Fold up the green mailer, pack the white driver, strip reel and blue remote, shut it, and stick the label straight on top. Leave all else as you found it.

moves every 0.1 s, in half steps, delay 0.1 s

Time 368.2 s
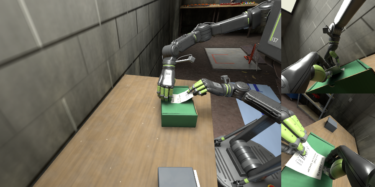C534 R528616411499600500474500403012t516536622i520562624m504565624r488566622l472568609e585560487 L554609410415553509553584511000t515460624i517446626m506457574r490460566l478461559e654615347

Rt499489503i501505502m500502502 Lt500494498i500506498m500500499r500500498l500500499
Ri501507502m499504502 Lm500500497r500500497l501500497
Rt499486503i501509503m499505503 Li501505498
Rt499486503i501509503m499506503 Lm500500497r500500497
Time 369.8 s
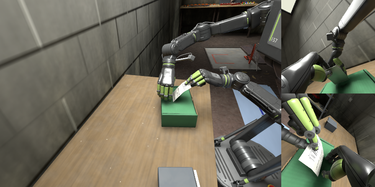C534 R529613413500600500474500403037t514519625i521571627m504570627r488566622l472568609e585560489 L549596410416553509554584511000t515459624i517447625m506456567r490459559l479460554e648614350

R516452558t501508499i500495499m500496499 L483478502
R517466561 L477486504e460490494
R515474560t500503499m500498499e517484552 L474496503e454486486
R514476559 L472502499e467490493
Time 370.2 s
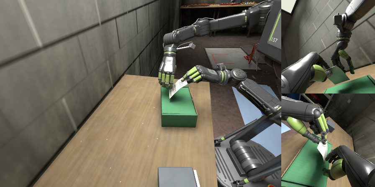C534 R532604426499600500474500403025t515526625i521566625m504566626r488566622l472568609e588556500 L545592411415552509553584511000t515459624i517447625m506456567r490459559l479460554e642613350

R516476555t500501500 L481504499e482494501
R516478546 L491504500
R509484529 L497502499
R505494513 L499500498
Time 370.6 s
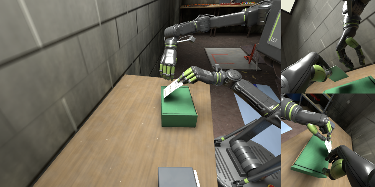C534 R534599437499600500474500403024t515528624i521566625m504566625r488566622l472568609e592553511 L541593411415552509553584511000t515459624i517447625m506456567r490459559l479460554e638612349

hold
R502498499
hold
R502498499500502500500
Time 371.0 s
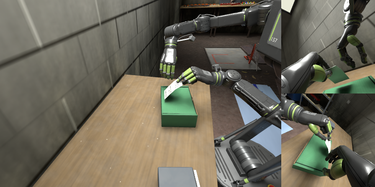C534 R534599438500600500474500403023t515528624i521566625m504566625r488566622l472568609e593553512 L540593411415552509553584511000t515459624i517447625m506456567r490459559l479460554e637612349

hold
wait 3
R503496496
L503498496
hold
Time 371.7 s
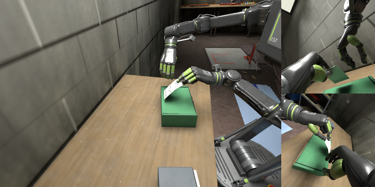C534 R534599438500600500473500404023t515528624i521566625m504566625r488566622l472568609e593553512 L540593411415552509553584511000t515459624i517447625m506456567r490459559l479460554e638612349

hold
Rt500503500i500497500m500498500r500497500l500498500 L504510500498498501500
Rt500505500i500495500m500495500r500494500l500495500 L507522501498496501500
Rt500505500i500495500 L507524501498496501500
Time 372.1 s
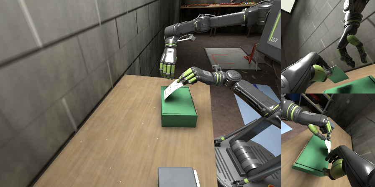C534 R534599438500600500473500404023t515528624i521566625m504566625r488566622l472568609e593553512 L541594411415552508553584511000t515459624i517447625m506456567r490459559l479460554e638612349

R502500495t500505500i500495500m500495500r500494500l500495500 L504520500
R493508467t500505500i500495500m500495500r500494500l500495500 L506518499
R484518438500498500500t500505500i500495500m500495500r500494500l500495500 L511520499
R479522425t500505500i500494500m500495500r500494500l500495500 L514522497
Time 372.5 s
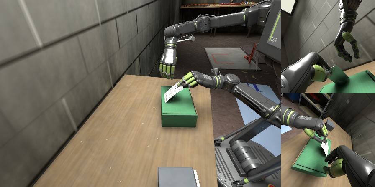C534 R534600435500600500473500404010t515534625i521559626m504560625r488558622l472562609e592553510 L542599411415552506552584511000t515459624i517447625m506456567r490459559l479460554e640613350

R482522425t500505500i500494500m500495500r500495500l500495500 L516524496
R488526429t500505500i500494500m500495500l500495500 L514522497
R495528437t500502500i500498500m500499500l501496500e485510444 L515520499
R501528452t501513495i499492497m500496498e490508457 L512516500
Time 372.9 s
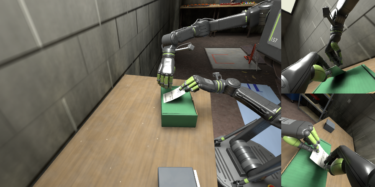C534 R529606419500600500474500403000t515540625i521553626m504554625r488552622l472556609e586556495 L544605411415552506552584511000t515459624i517447625m506456567r490459559l479460554e643613349

R505528468t503528486i498483492m501492496 L507512501
R507528483t504534482i498482491m501490495l500499500 L504506500
R504524495t504523490i498488495m501495498
R503520501t503512495i498496498m500497499
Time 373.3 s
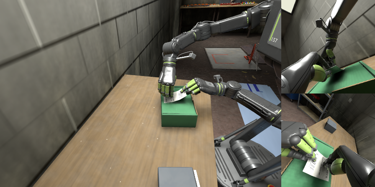C534 R529613411500600500474500403000t513546623i523546624m504550624r488551622l473553609e585559489 L546608411415552506552584511000t515459624i517447625m506456567r490459559l479460554e645613348

R504518500t502502499i499500499m499498500
R504512500t501499500i500501500m499499500
R504512500t501499500
Rt502508497i500497499m500499500
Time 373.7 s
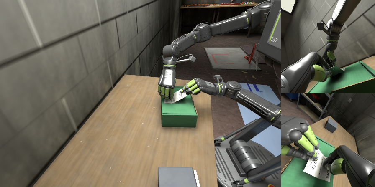C534 R529615411499600499474499403000t512545623i522549625m503551624r488551622l473553609e585560488 L546608411415552506552584511000t515459624i517447625m506456567r490459559l479460554e645613348

Rt505525488i499488495m501494498
Rt508539476i498480489m501490495 Lt501494498i500504499m500500499
Rt508538474i496480488m501489494
R506510503t506529479i495486492 Lt501496499i500503499
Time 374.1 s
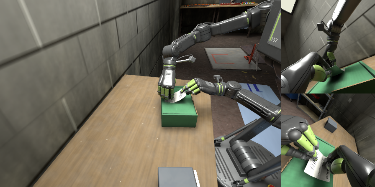C534 R529616411499600499474499403000t515554619i524544623m503549624r488551622l473553609e585561488 L546608411415552506552584511000t515459624i517447625m506456567r490459559l479460554e645613348

Rt508524483i497483490 Lt500499500i500501500m500500501
Rt508522484 Lt500501500i500499500m500500501
Ri498483490 Lt500504500i500497500
Rt508522484 Lt500506500i500495499
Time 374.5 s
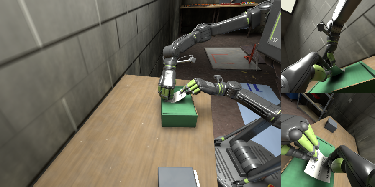C534 R529616411499600499474499403000t512561616i521544622m503547622r488551622l473553609e585561488 L546608411415552506552584511000t515459624i516446626m506456567r490459559l479460554e645613348

Rt507519487i498485491m502494497 Lt500510500i499492500m500501503r500500502l500500502
Rt505513493i499489494m502496499 Lt500510500m500502504r500501505l500500503
Rt504506499i500494496m502498500 Lt500509500m500501504l500500503
Rt502499503i502498497m501500501 Lm500501503r500501504l500500503
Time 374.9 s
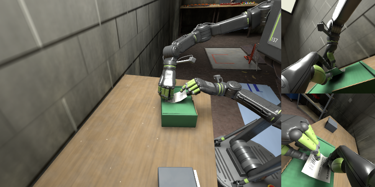C534 R529616411499600499474499403000t512561616i521544622m503547622r488551622l473553609e585561488 L546608411415552506552584511005t514468624i516439625m507457569r490459561l478460555e645613348

Rt500491506i502502498m500502501 Lt501503500m500500502
Rt498484507i500506501m500503502 Lm500500502r500500502
Lt502500500
Rt499494502i499500500m500501501 Lt502499500m500499502l500501501
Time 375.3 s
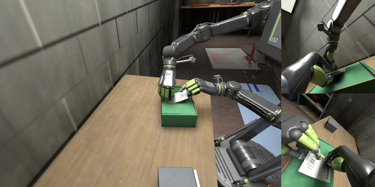C534 R529616411499600500474499403000t515559620i524547621m504547622r488551622l473553609e585561488 L546608411415552506552584511011t514473624i516438625m507457573r490460565l478460558e645613348

Rt500504497i498494498m500498500 Lt502498501
Rt502510493i497490497m500497499 Lt502497501
Rt505525479i496482491m501492496 L501498502l501500501
Rt505524480i496484492 L501498502t501497500
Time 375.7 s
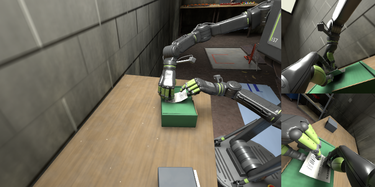C534 R529616411499600500474499403000t515560619i524545621m504547622r488550622l473553609e585561488 L546608411415552506552584511009t515472625i515438625m507456574r490460566l478461559e645613348

Rt505520484 L501498502
Rt507515489i498485492
Rt508515488 Lt500499500
Ri498484492m501496498
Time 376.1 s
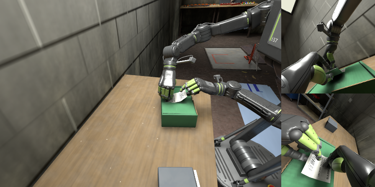C534 R529616411499600500474499403000t512567613i520543621m504544621r488549621l473553609e585561488 L546608411415552506552584511007t516469625i515438625m507456574r490460566l479461560e645613349

hold
R504510503t507515489i499485491 L501496502
R504512503t505511494i500488492m501498499r500501500 L503494501t499500500
Rt503504500i501492495m500500501 L504492500
